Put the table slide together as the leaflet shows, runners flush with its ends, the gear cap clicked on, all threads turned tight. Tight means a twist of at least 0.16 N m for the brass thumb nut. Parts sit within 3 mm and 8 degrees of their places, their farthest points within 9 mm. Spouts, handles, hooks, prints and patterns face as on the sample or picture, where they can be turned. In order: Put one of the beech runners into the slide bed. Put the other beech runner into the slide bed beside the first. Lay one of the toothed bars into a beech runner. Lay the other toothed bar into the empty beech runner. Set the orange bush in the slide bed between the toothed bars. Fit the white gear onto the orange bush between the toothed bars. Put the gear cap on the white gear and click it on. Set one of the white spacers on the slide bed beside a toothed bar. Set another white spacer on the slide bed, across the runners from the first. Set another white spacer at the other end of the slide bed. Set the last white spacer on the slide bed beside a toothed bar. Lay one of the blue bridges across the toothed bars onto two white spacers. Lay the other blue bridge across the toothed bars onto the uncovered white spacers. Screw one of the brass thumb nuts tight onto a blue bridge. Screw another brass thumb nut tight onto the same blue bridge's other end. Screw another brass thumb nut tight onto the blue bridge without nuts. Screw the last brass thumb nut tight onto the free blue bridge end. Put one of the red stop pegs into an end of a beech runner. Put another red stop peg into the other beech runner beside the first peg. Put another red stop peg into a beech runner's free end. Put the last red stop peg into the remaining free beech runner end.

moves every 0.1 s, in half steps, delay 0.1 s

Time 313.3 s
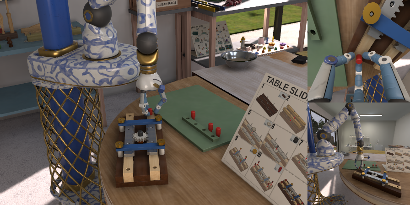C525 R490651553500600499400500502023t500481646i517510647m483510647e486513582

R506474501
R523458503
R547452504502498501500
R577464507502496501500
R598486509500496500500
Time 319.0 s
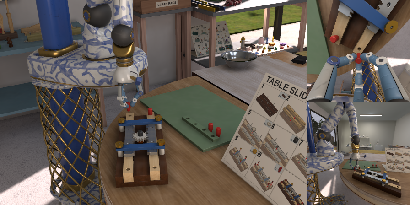C525 R470645554500600500400500497011t500486646i511506646m488507646e472506581

hold
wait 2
R503500499
R503502495
R504502491
R505502489498500499500
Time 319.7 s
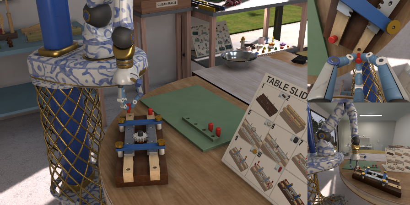C525 R470646553500600500400500497011t500486646i511506646m488507646e473506580

R505504489
R504506493
R502508496
R500508500
R500510500
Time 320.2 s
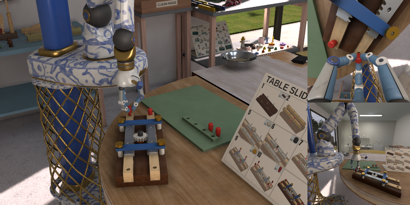C525 R471647551500600500400500497011t500486646i511506646m488507646e473508578

R500510500
R502510501
R500510500
R500510500
hold
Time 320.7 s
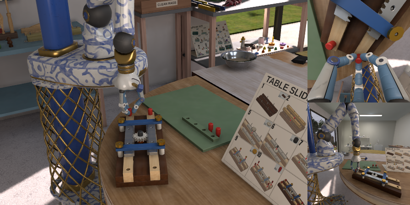C525 R471650551500600499400500497011t500486646i511506646m488507646e473510574

R499502502
Ri481490488
hold
R500500500t500513493i483491490m518490489
Rt500506497i492496496m508495496
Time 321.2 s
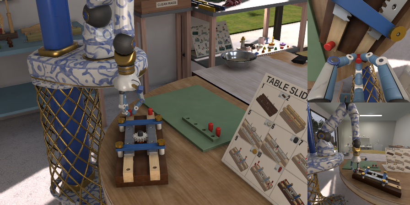C525 R471651551500600499400500497011t500486646i511506646m488507646e472510574

Rt500499500i500499500m500500501
Rt500499500i501500500m499501500
Rt500498500i501501500m499501500
Ri501501499m498501499
Rt500497499i502502499m497501499
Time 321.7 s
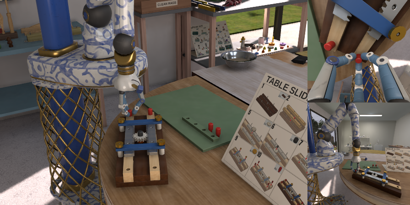C525 R471651551500600499400500497015t500484646i513507647m487508647e472510574

Rt500498500
Ri503502500m498501500
Rt500499501
Rm499501501
hold
Rt500499500
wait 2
R501488498
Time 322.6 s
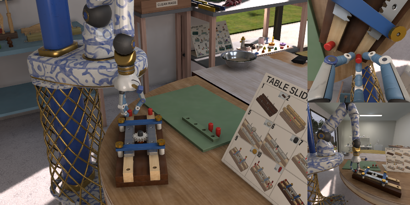C525 R471651551500600499400500497023t500480646i516510646m483510647e472510574

R505474498
R521456493
R540446487
R570452477
R591466470
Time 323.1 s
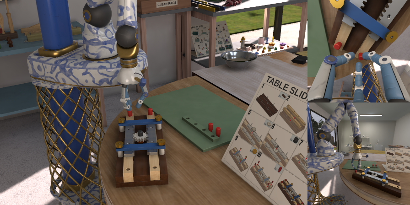C525 R475643550501600499400501497023t500480646i516510646m483510647e476506584

R605482465
R606496466e552530508
R608506467
R607512469
R609518470
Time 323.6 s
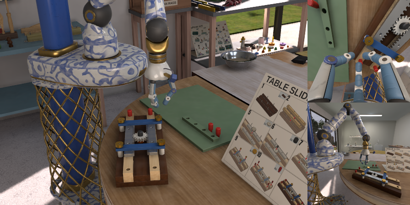C525 R504639541500600500400500497023t500480646i516510646m483510647e493514590

R606520472
R607522473501500498500
R606524475
R597528477
R581528482
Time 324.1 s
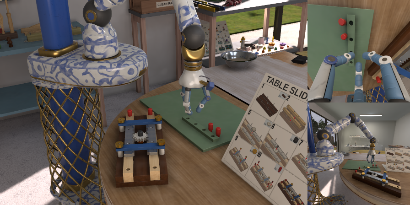C525 R529643534499600500400499497023t500480646i516510646m483510647e504527589

R555526489
R530520493
R512512495
hold
R500500500
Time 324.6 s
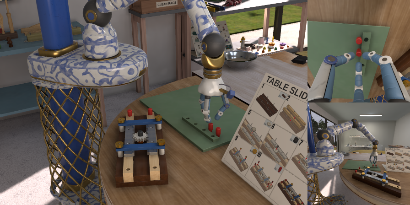C525 R542649531499600500400499496023t500480646i516510646m483510647e510537587

hold
R500502500
R500512500
R497524501
R497528501
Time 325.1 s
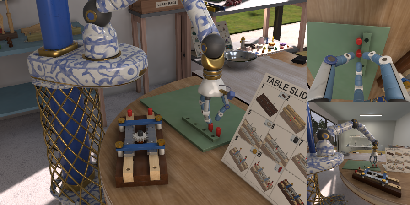C525 R542651531500600500400500496023t500480646i516510646m483510647e511538587

R498526499
R500520500
R500514500
hold
hold
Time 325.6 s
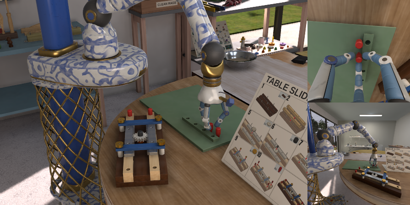C525 R542656531500600500400500496023t500480646i516510646m483510647e512541586

hold
R500500500t500505500i497498500m505497499
hold
Rm505497500
Rt500505500i497498500m504498500
Rt500501500i496498500m499500500
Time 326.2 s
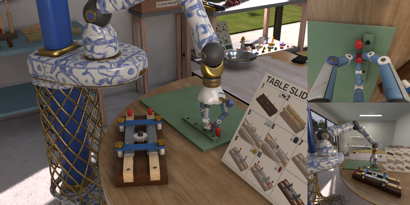C525 R542656531500600500400500496015t500484647i514508646m487508646e512541585

Rt500502499i497498499m504498498
Rt500508495i490494494m512493493
Rt500512494i487492492m516491491
Ri487493492m514492492
Rt500510495
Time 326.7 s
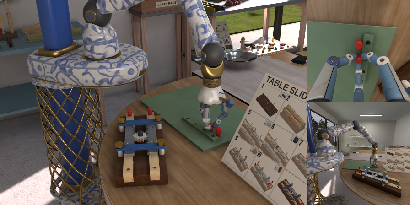C525 R542656531500600500400500496011t500486646i513507646m489506646e512541585

hold
hold
R500486500
R496474496
R478470473
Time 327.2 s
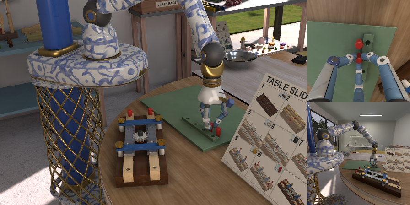C525 R542656531500600500400500496011t500486646i513507646m489506646e511540586

R457472447
R441472426
R433470415
R429470413
R428470412
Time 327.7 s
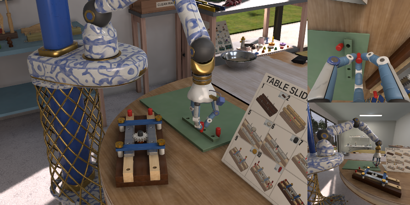C525 R531648518500600500400500496011t500486646i513507646m489506646e505537578

R427470410
R429472410
R429474410
R428478412
R426484411
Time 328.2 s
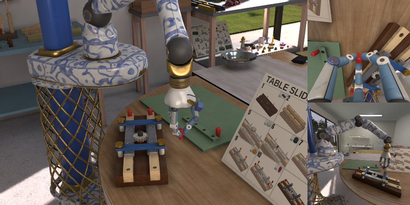C525 R510640492500600500400500496011t500486646i513507646m489506646e493540561

R429492410
R435510420
R446526435
R467534459t500511494i485492491m515491491
R485530481t500513493i483491489m517490489
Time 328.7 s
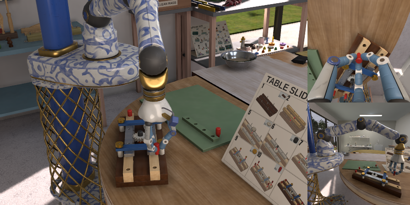C525 R493642473499600501400499496011t500486646i513507646m489506646e482552547

R497518496t500511494i485493491m515491491
Rt500509496i487494493m513492493
hold
hold
Rt500510495m514493492
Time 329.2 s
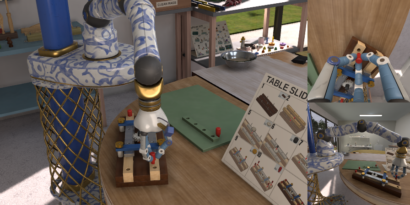C525 R492645471499600500400499496011t500486646i512507646m488506646e482553547

R502502496
R503506495
R504508493
R504508493499500497500
R503508495
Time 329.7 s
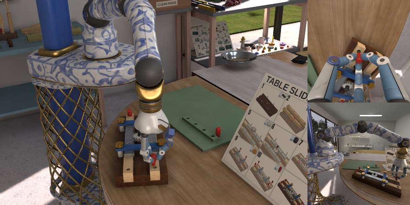C525 R493646470500600500400500496011t500486646i512507646m489506646e481556545

R501510498
R502510501
R500510500
R500510500
R500510500
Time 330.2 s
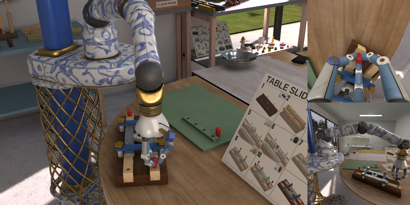C525 R493649470500600500400500496011t500486646i512507646m489506646e481557545

R500510500
R500508500
R500506500
R500504500i486493492m514492492
Rt500512494i485491490m516491490
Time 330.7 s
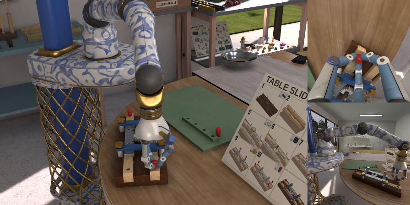C525 R493651470501600500400501496011t500486646i512507646m489506646e481558545

R500500500t500514492i482490488m519489487
hold
Rm519490488
Rt500514493
hold
hold
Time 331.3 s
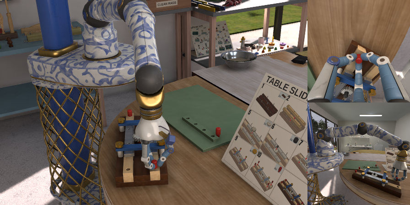C525 R493651470500600500400500496011t500487646i512507645m489506646e481558545

Rt500508496i489494494m511494494
Rt500501500i499499500m501499500
Rt500499500i501500500m499500500
Rt500499500i501501500m499501500
Rt500498499i501501499m499501499
Rt500498499i502501499m498501499
Rt500498500i502501500m498501500
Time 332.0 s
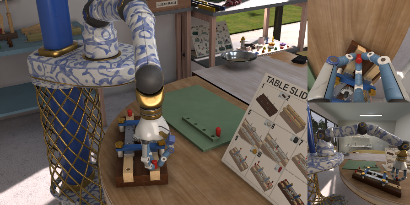C525 R493650470500600500400500496015t500484646i514508646m487507646e481558545

Rt500499500
Rt500499501m498502501
Rt500498501i501501501m498502501
hold
Rm498501500
Rt500499500
R500494500
R502482501
R507466508
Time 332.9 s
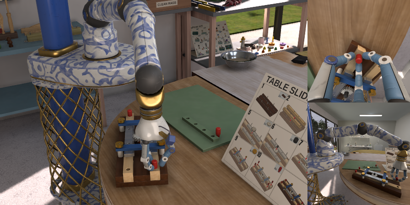C525 R493650470500600500400500496023t500480647i517509646m483510646e481557545

R522448522
R542444541502500501500
R561454562
R572474574
R579490582
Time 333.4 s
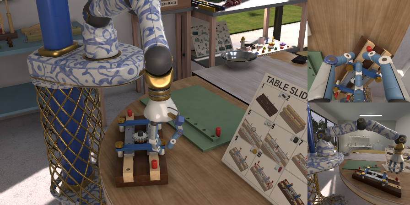C525 R503639479501600500400501496023t500480647i517509646m483510646e489544555

R581502583
R582510582
R579514580
R580518581
R579518580499500502500
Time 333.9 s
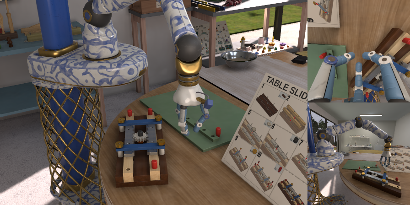C525 R522640498500600500400500496023t500480647i517509646m483510646e499539567

R579522580
R576524576
R568526570
R553524556
R534522535
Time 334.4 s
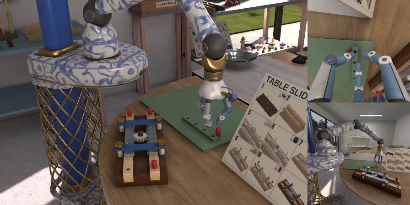C525 R542646518499600500400499496023t500480647i517509646m483510646e508541579

R518516518
hold
hold
hold
hold
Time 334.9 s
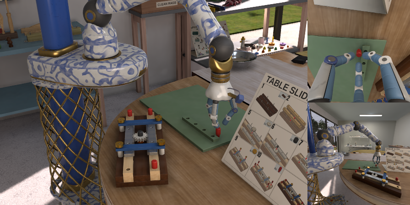C525 R547649523500600500400500496023t500480647i517509646m483510646e511543582

R498512499
R498524499
R498530499
R500526500
R499520502
R500514500
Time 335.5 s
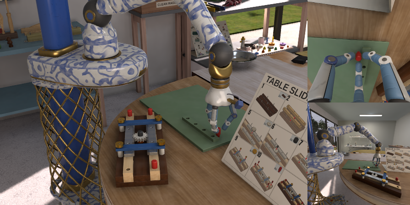C525 R547654523500600500400500496023t500480647i517509646m483510646e512546580

R500508500
R500502500
hold
hold
Rt500505500i496498500m504498500
hold
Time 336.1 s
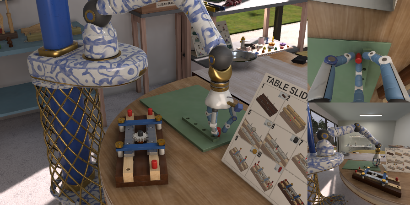C525 R547656523500600500400500496023t500480647i517509646m483510646e512547580

Rt500505500i496498500m504498500
Rt500505500i496498500m504497500
Rt500505500i496497500m504497500
Rt500503498i496497498m504497498
Rt500509495i488493493m512493493
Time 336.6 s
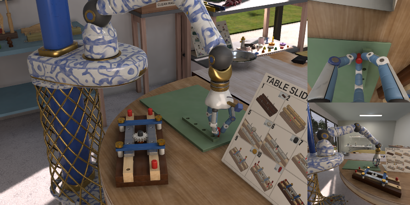C525 R547656523500600500400500496014t500486647i513508647m487508647e512547580

Rt500515491i481489487m519489487
Rt500516491i480489487m519489487
Ri481490487
hold
hold
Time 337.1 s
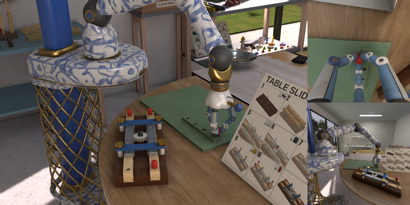C525 R547656523500600500400500496011t500487646i511506646m488507646e512547580

R500488500
R496476498
R480462486
R459456470
R436458454
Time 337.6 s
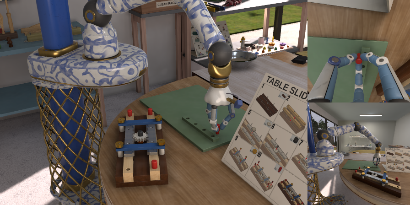C525 R545652522500600500400500496011t500487646i511506646m488507646e511544580

R421464443
R415468437
R412468435
R412470438
R413472436
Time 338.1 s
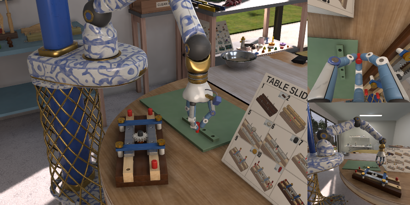C525 R526643508500600500400500496011t500487646i511506646m488507646e501536572

R413474436
R413474436
R413474436
R412476435
R410482435
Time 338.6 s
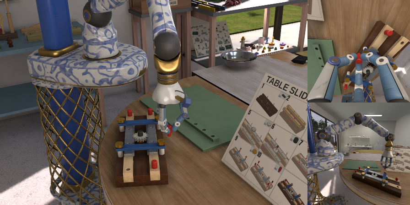C525 R503636492500600500400500496011t500487646i511506646m488507646e490534562

R412490435500498500500
R412504435
R414520439
R430540452
R454554468
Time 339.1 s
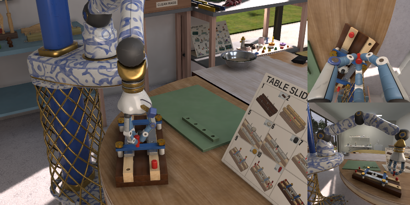C525 R477636474500600500400500495011t500487646i511506646m488507646e476543547

R478550482
R493534492
R498516499
hold
hold
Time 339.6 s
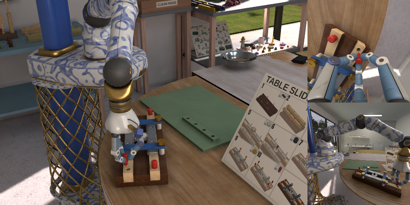C525 R473645470500600500400500495011t500487646i511506646m488507646e474548544

R500500500
hold
R502502496
R505502494
R506504492498500499500
R506504492
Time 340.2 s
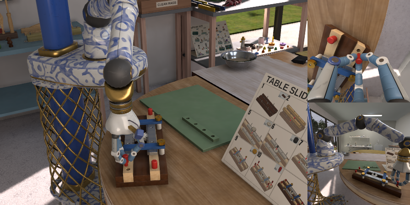C525 R473645470499600500400499495011t500487646i511506646m488507646e474549544

R504506493
R502508496
R501510498
R500510500
R500510500
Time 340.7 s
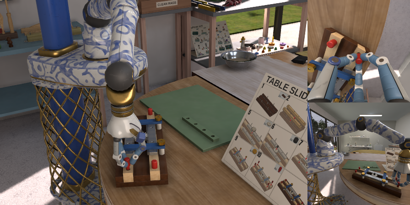C525 R474647468500600499400500495011t500487646i511506646m488507646e474551543

R499510502
R499510502
R500510500
R500508500
hold
